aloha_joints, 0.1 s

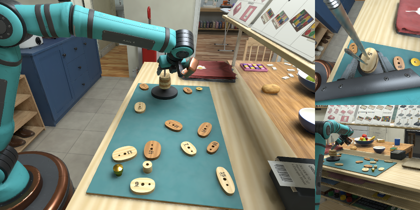R joints -9 20 84 43 85 74, 801 270 130, -20 66 -73, 96 30 1, 60. Camera 717 -580 461, 5 85 -52, 100 -5 0
[-0.156, 0.351, 1.459, 0.753, 1.487, 1.294, 0.55]

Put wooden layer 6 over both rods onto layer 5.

[-0.189, 0.432, 1.312, 0.613, 1.711, 1.096, 0.55]
